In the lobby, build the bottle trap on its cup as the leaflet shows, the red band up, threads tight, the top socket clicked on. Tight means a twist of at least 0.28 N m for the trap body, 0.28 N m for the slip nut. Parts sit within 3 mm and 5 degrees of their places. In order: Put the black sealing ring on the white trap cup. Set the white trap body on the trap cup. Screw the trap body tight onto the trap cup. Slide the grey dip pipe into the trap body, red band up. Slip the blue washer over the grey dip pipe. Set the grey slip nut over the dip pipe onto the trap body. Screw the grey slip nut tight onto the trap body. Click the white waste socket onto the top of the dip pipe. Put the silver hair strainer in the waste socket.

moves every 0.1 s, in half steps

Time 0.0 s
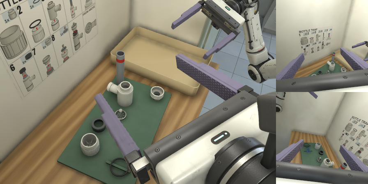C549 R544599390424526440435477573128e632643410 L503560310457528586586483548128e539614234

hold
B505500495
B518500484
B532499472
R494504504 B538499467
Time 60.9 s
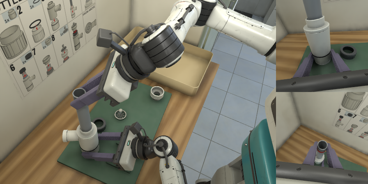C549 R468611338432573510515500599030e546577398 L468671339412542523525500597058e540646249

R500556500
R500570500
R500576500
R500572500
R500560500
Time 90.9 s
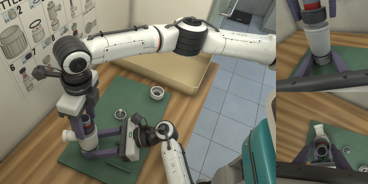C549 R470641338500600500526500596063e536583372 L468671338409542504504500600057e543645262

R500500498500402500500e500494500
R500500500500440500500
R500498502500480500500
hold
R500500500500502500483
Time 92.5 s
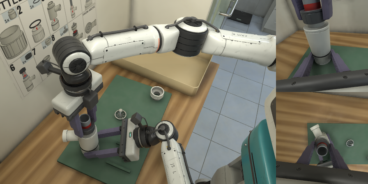C549 R470641338500600501559500581050e536583372 L468671338409542504504500600057e543646262

R500500500500604502500
R500500500498604500500
R498500500498604500500e500498498
R500500500500606502500
R500500500500606502500
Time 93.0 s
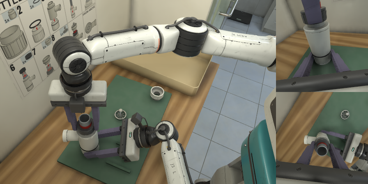C549 R470642338500600500600500504050e536583372 L468671338409542504504500600057e543646262

R500500500500604502500
R498500500500604500500
R498500500500604500500e500494498
R500500500500604502500
R500500500500604502500
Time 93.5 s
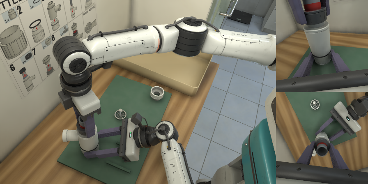C549 R470642338500600500549500413050e536583372 L468671338409542504505500600057e543645262

R500502502500604500500
R500500500500604500500
R500500500500604500500
R500500500500604500500e502498500
R500500500500606500500
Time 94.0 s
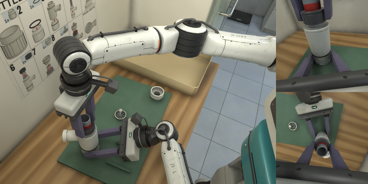C549 R470642338500600500463500407050e536584372 L468671338409542504504500600057e543646262

R500500500500606500500
R500500500500604500500
R500500500500604500500e500498500
R500500500500604500500
R502500500500604500500
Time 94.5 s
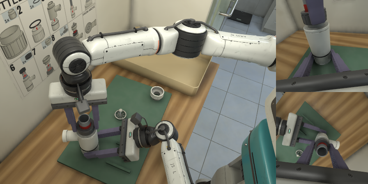C549 R470642338500600500400500492050e536584372 L468671338409542504504500600057e543645262

R502502500500604500500
R500500500500604500500e502500500
R500500500500598500500
R500500500500560500500
R500500500500520500500
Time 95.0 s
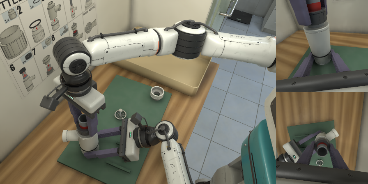C549 R470642338500600500422500562050e536585372 L468671338409542504504500600057e543646262

hold
hold
R500500500500500500513
hold
hold
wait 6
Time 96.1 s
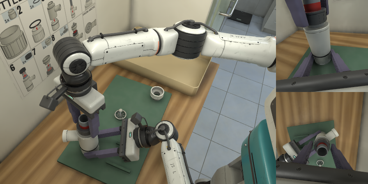C549 R470642338500600500423500563063e536585372 L468671338409542504504500600057e543646262

hold
R500500500500476500500
R500500500500434500500
R500500500500406500500
R500500500500398500500e500492502
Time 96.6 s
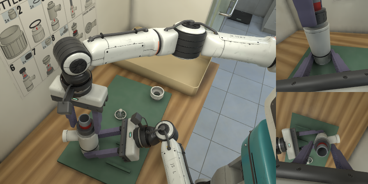C549 R470642338500600500403500525063e536585372 L468671338409542504504500600057e543646262

R500500500500396500500
R500500500500396500500
R500500500500396500500
R500500500502396500500
R500500500502396500500e498492498
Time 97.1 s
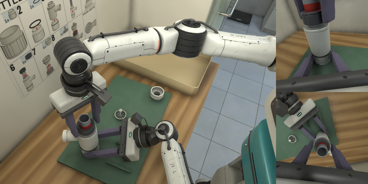C549 R470642338499600500426500432063e536585372 L468671338409542504504500600057e543645262

R500500500500396498500
R500500500500396498500
R500500500500396500500
R500500500500396500500
R500500500500396500500
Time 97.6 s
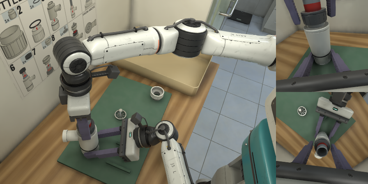C549 R470642338500600500517500401063e536584372 L468671338409542504504500600057e543645262

R500500500500396500500e500496500
R500500500502396500500
R500498500502396500500
R500500500500396500500
R500502500500396500500e500496502
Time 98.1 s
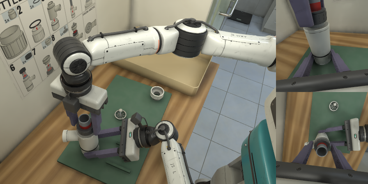C549 R470642338500600500596500471063e536584372 L468671338409542504504500600057e543646262

R500500500500396500500
R500498500500396500500
R500500500500396500500
R500502500500396500500e498492500
R500500500502396500500
